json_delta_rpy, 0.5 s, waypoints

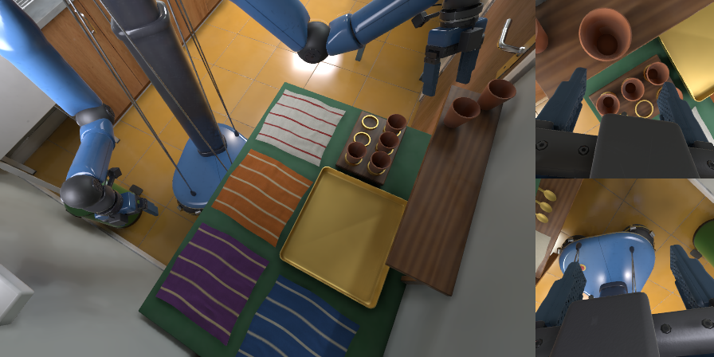R 428 -170 81, 0 0 -100, 0 -100 0, 94. L 422 696 310, 51 4 -86, 8 -100 0, 79. Base. Camera 727 215 796, -38 3 -92, 27 96 -8

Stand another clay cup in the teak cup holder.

{"right": {"position": {"x": 0.1, "y": -0.2, "z": 0.0}}, "left": {"position": {"x": 43.3, "y": 32.4, "z": -3.4}, "rotation": {"roll": -0.4, "pitch": 8.6, "yaw": -3.5}}}
